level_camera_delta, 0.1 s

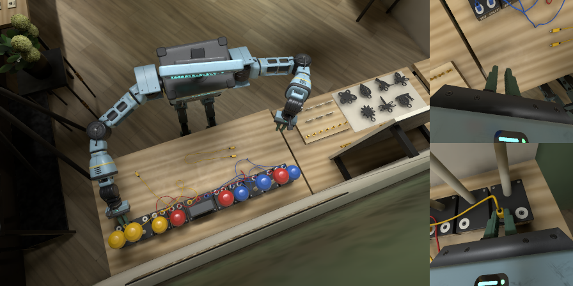R -414 1349 35, 28 63 -72, -93 0 -36, 13. L 421 1204 539, -5 98 -19, -96 1 28, 16. Base. Camera 2208, 4 94 35, 100 -5 0

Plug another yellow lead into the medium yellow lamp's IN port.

R500511501502500501487 L500500499500500500500
